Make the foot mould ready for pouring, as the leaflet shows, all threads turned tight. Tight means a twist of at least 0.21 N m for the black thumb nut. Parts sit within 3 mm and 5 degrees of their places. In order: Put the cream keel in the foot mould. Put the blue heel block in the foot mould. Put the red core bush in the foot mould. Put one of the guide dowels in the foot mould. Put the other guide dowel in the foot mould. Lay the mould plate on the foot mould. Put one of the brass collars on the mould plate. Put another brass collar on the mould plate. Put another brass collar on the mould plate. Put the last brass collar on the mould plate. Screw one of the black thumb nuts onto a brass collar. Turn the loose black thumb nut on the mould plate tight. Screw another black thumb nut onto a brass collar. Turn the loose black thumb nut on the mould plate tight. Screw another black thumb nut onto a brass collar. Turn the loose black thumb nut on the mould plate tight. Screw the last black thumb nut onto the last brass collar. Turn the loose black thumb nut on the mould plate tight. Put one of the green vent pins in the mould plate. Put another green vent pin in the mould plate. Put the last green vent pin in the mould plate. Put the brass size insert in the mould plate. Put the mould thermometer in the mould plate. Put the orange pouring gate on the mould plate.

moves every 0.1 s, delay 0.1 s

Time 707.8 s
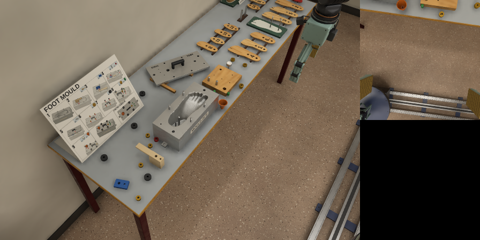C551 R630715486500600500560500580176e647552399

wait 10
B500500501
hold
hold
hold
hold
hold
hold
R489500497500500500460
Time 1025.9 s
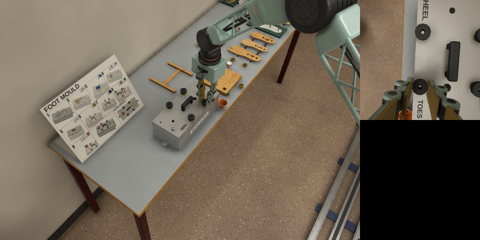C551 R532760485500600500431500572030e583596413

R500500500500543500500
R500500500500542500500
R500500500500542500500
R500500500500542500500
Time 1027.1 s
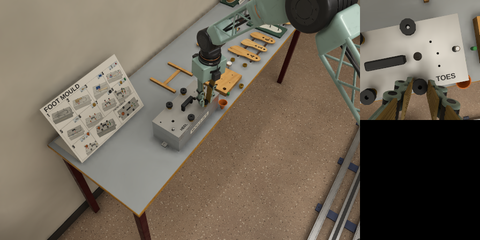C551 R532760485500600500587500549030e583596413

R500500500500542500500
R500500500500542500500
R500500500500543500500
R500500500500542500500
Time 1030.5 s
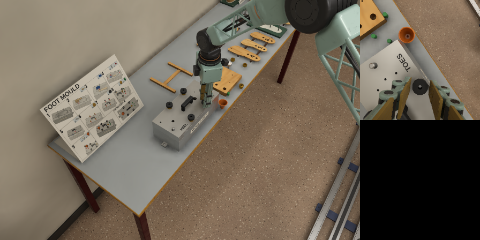C551 R532760485500600500526500403039e583596413

R500500500499457500500
R500501500500457500500
R500500500500458500500
R500500500500458500500
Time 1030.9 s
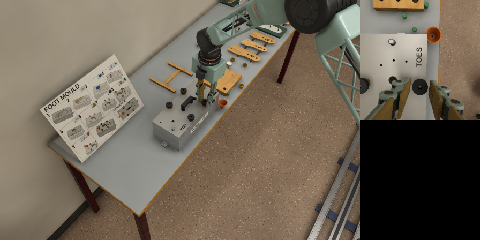C551 R532760485500600500577500436039e583596413

R500500500500457500500
R500500500500457500500
R500500500500457500500
R500500500500457500500
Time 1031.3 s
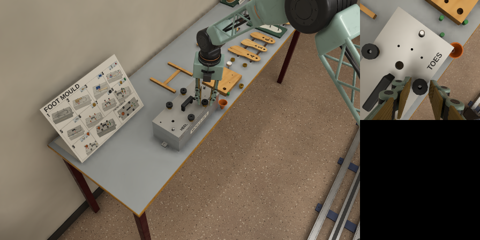C551 R532760485500600500600500491039e583596413

R500500500500457500500
R500500500500458500500
R500500500500458500500
R500500500500457500500
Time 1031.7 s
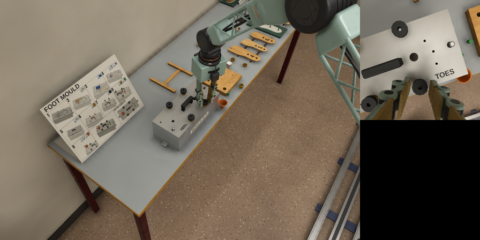C551 R532760485500600500586500550039e583596413

R500500500500457500500
R500500500500458500500
R500500500500458500500
R500500500500457500500
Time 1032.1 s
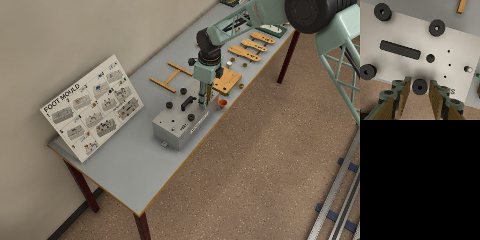C551 R532760485500600500549500587039e583596413

R500500500500457500500
R500500500500457500500
R500499500500457500500
R500500500500458500500
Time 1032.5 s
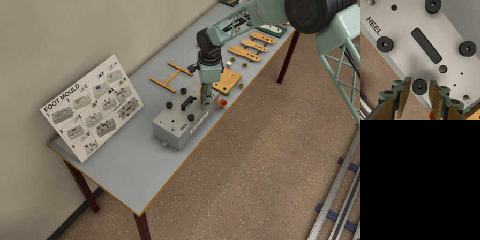C551 R532760485500600500482500598039e583596413

R500501500500458500500
R500500500500457500500
R500500500500457500500
R500500500500457500500
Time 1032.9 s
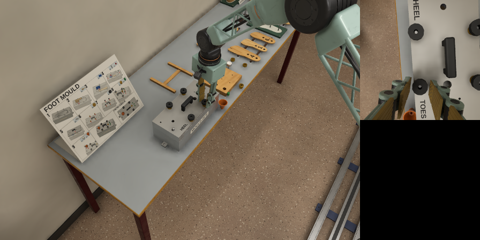C551 R532760485500600500429500570039e583596413

R500500500500458500500
R500500500500458500500
R500500500500458500500
R500500500500460500500
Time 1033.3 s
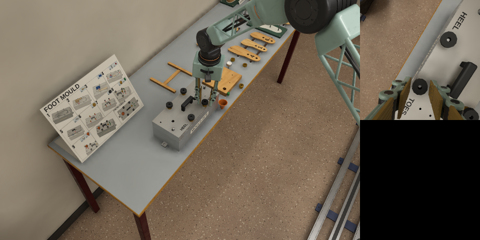C551 R532760485500600500401500517039e583596413

R500500500500466500500
R500500500500479500500
hold
R500500500500499500500
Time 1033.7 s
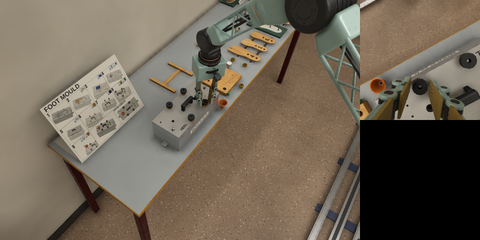C551 R532760485500600500404500472039e583596413

hold
R500500500500500500481
hold
hold
hold
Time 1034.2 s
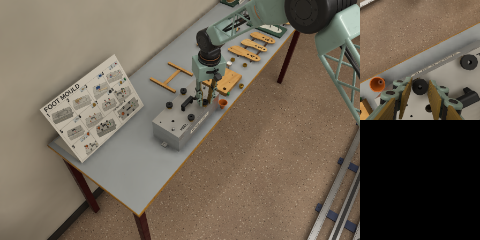C551 R532760485500600500405500469031e583596413

hold
hold
R500500500500503500500
R500500500500517500500
R500500500500532500500
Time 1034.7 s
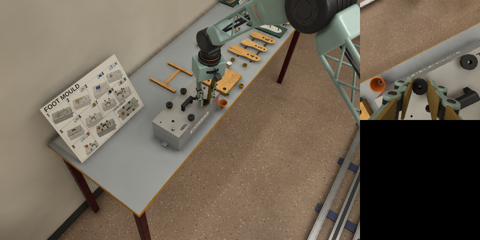C551 R532760485500600500405500470030e583596413

R500500500500540500500
R500500500500542500500
R500500500500542500500
R500500500500542500500
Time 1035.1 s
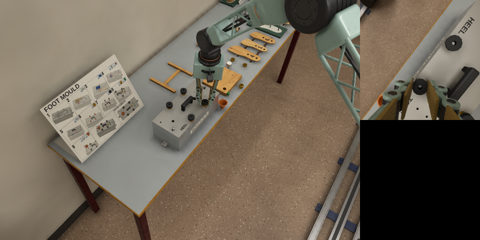C551 R532760485500600500402500521030e583596413

R500500500500542500500
R500500500500542500500
R500500500500542500500
R500500500500543500500
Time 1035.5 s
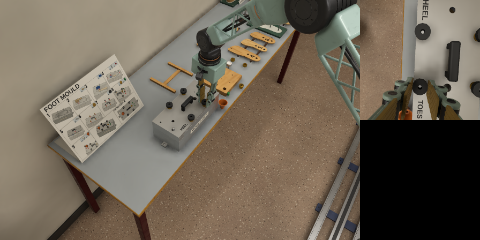C551 R532760485500600500431500573030e583597413

R500500500500542500500
R500500500500542500500
R500500500500542500500
R500500500500543500500
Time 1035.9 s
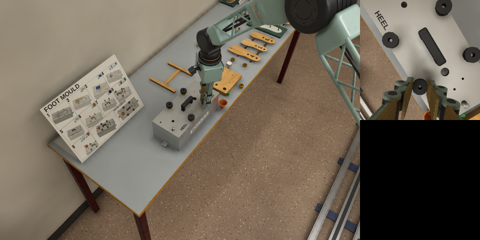C551 R532760485500600500485500599030e583597413

R500500500500542500500
R500500500500542500500
R500500500500542500500
R500500500500543500500
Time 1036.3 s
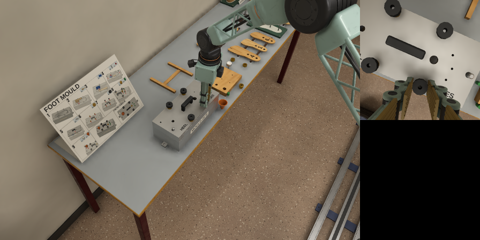C551 R532760485500600500544500590030e583596413

R500500500500543500500
R500500500500542500500
R500500500500542500500
R500500500500542500500
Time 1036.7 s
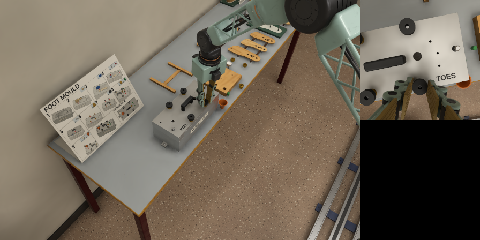C551 R532760485500600500587500549030e583596413

R500500500500542500500
R500500500500542500500
R500500500500542500500
R500500500500543500500
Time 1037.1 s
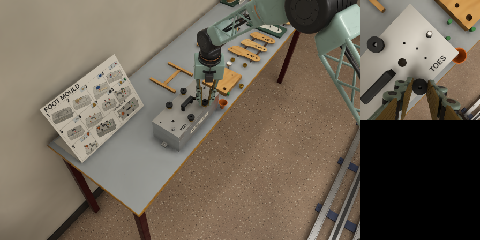C551 R532760485500600500600500491030e583596413

R500500500500543500500
R500500500500542500500
R500500500500542500500
R500500500500542500500
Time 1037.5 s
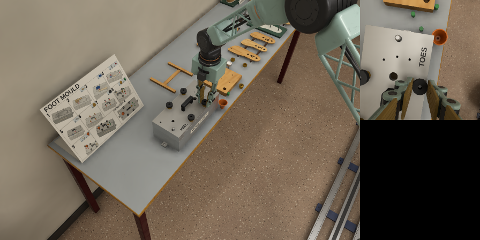C551 R532760485500600500576500435030e583596413

R500500500500542500500
R500500500500542500500
R500500500500542500500
R500500500500543500500
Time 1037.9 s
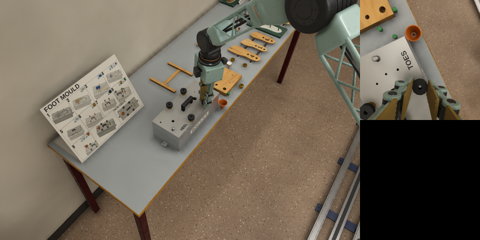C551 R532760485500600500526500403030e583596413

R500500500500543500500
R500500500500541500500
R500500500500538500500
R500500500500533500500
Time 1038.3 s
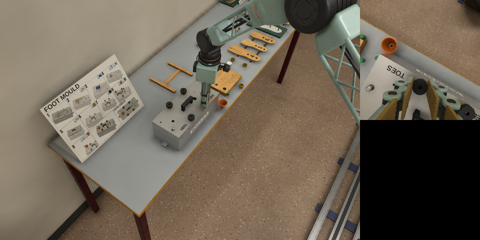C551 R532760485500600500467500406030e583596413

R500500500500526500500
R500500500500516500510
R500500500500507500509
hold
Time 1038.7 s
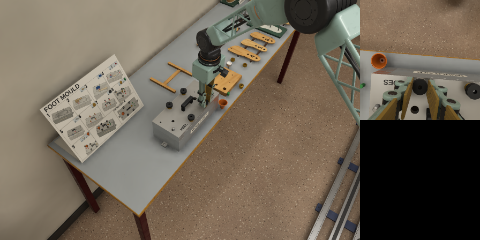C551 R532760485500600500435500424030e583597413

hold
hold
hold
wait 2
R500500500500483500500
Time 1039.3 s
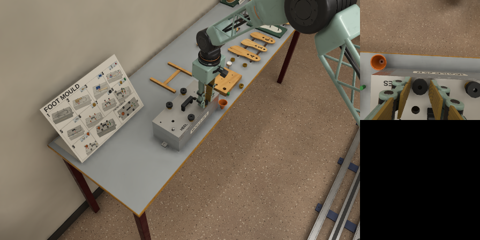C551 R532760485500600500433500426039e583597413

R500500500500466500500
R500500500500458500500
R500500500500457500500
R500500500500457500500
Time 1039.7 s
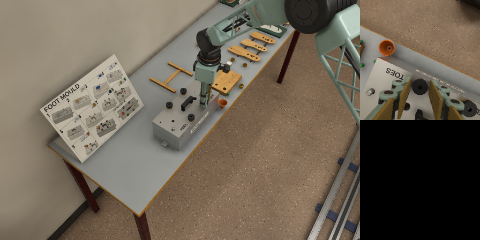C551 R532760485500600500472500404039e583596413

R500500500500457500500
R500500500500457500500
R500500500500458500500
R500500500500458500500
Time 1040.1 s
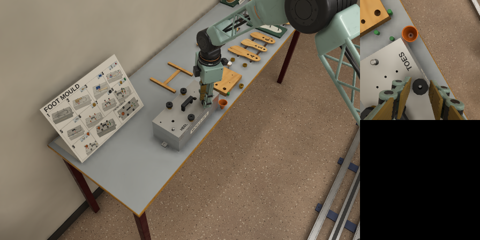C551 R532760485500600500533500406039e583596413

R500500500500457500500
R500500500500457500500
R500500500500458500500
R500500500500458499500
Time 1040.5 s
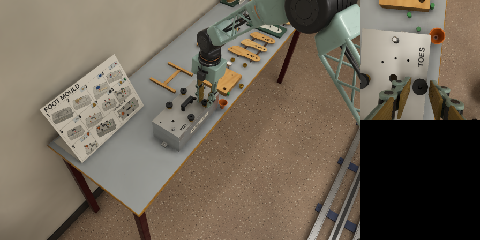C551 R532760485500600500581500442039e583596413

R500500500500457499500
R500500500500457500500
R501500500500457500500
R500500500500457500500
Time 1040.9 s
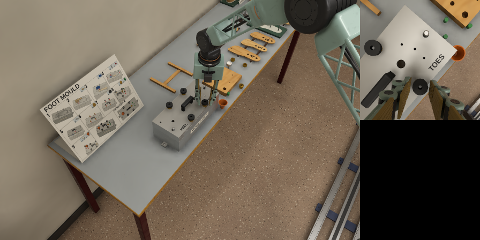C551 R532760485500600500600500499039e583596413

R499500500500457500500
R500500500500458500500
R501500500500458500500
R500500500500457500500
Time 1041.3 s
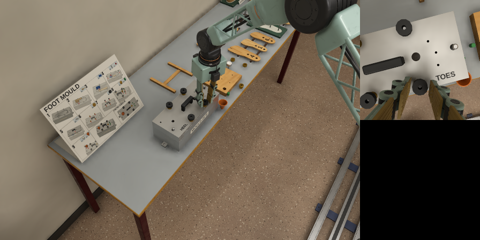C551 R532760485500600500582500557039e583596413

R500500500500457500500
R500500500500457500500
R500500500500458500500
R500500500500458500500
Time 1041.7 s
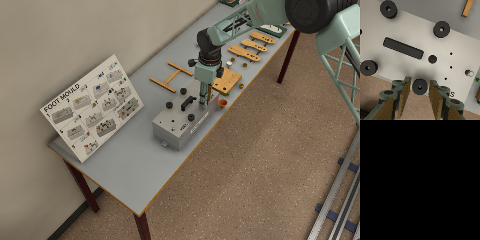C551 R532760485500600500534500594039e583596413

R500500500500457500500
R500500500500457500500
R500500500500458500500
R500500500500458500500
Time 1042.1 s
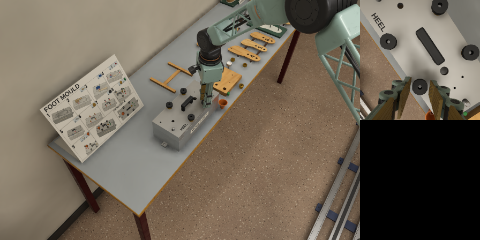C551 R532760485500600500475500597039e583596413

R500500500500457500500
R500500500500457500500
R500500500500457500500
R500500500500458500500
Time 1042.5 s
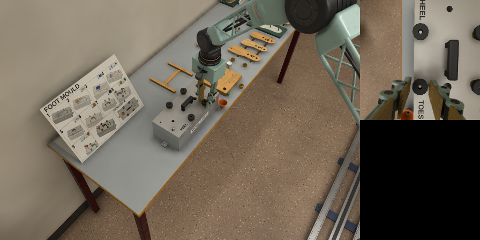C551 R532760485500600500424500564039e583597413

R500500500500457500500
R500500500500457500500
R500500500500458500500
R500500500500461500500
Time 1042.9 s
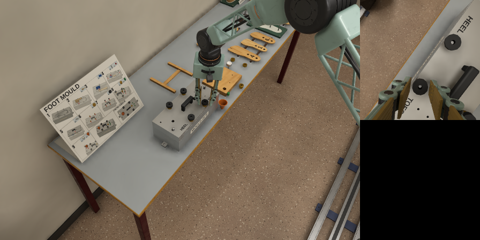C551 R532760485500600500400500509039e583597413

R500500500500466500500
R500500500500479500500
hold
R500500500500499500500
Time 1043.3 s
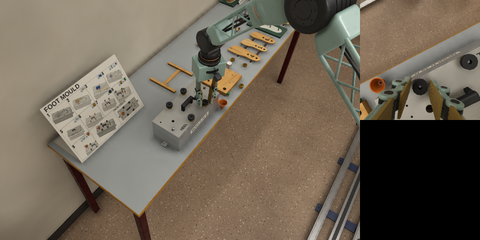C551 R532760485500600500405500469039e583597413

hold
hold
R500500500500500500481
hold
hold
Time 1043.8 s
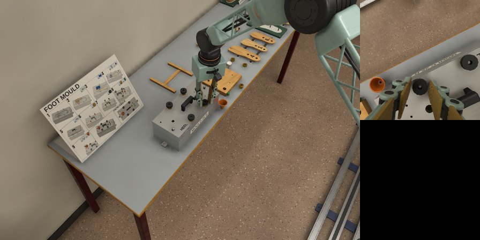C551 R532760485500600500405500469033e583597413

hold
R500500500500503500500
R500500500500515500500
R500500500500529500500
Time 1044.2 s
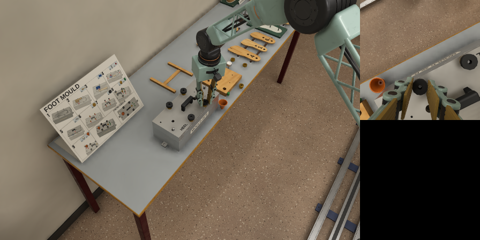C551 R532760485500600500405500470030e583597413

R500500500500538500500
R500500500500541500500
R500500500500542500500
R500500500500543500500
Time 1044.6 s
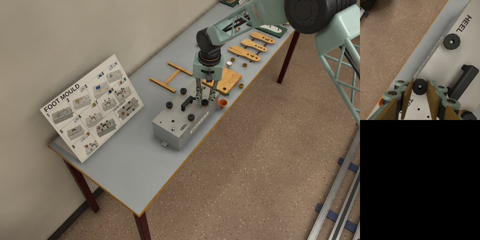C551 R532760485500600500403500525030e583597413

R500500500500543500500
R500500500500543500500
R500500500500543500500
R500500500500542500500
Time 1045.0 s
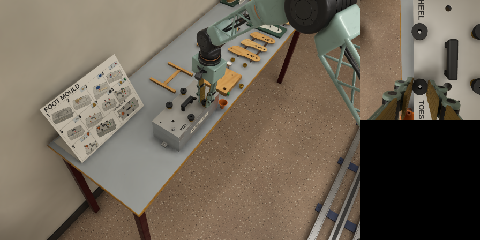C551 R532760485500600500435500576030e583597413

R500500500500535500500
R500500500500527500500
R500500500500519500500
R500500500500514500500
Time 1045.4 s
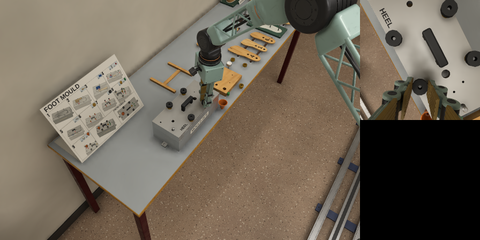C551 R532760485500600500474500597031e583597413

R500500500500509500500
hold
hold
R500500500500502499510
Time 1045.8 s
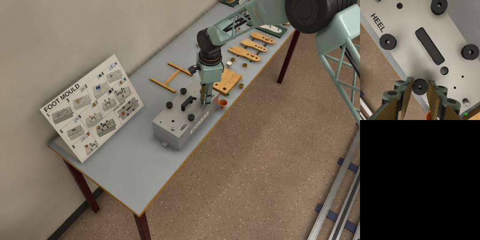C551 R532760485500600500483500598031e583597413

R500500500500502499508
R500500500500501500500
hold
hold
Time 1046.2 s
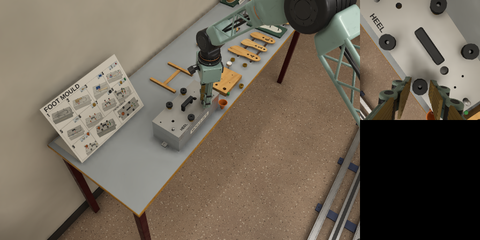C551 R532760485500600500484500599039e583597413

hold
R500489500500499500500
R499479500500497500500
R496476502500491500500
R492483506500484500500
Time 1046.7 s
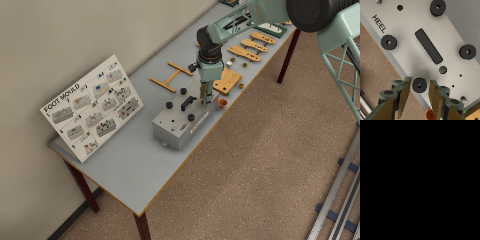C551 R532756485500600500482500598039e584594412

R489489509500481500500
R490490508500482500500
R493494506500488500500
hold
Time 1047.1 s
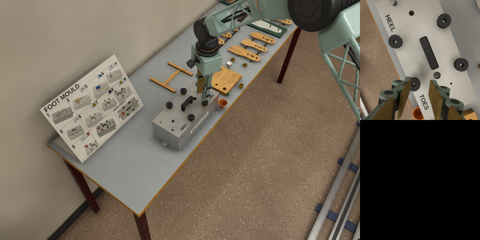C551 R529750487500600500459500591039e583594411

hold
hold
B500499500
B500492500
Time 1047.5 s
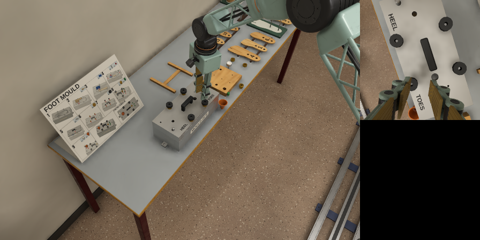C551 R528750488500600500455500589039e583594411

R500499500 B500480500
B500465501
B500453501
B500445501
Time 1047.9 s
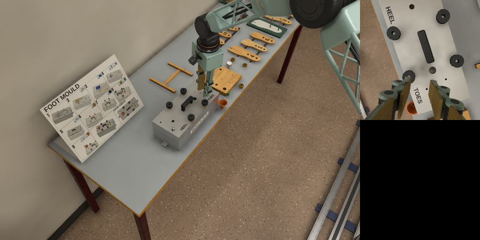C551 R532749493500600501456500590039e587594416

B500440500
B500440500
B499445501
B499455501
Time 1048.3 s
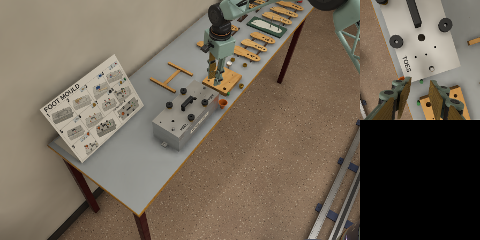C551 R546750512500600500455500589039e601594435

B500467501
B500481500
hold
hold
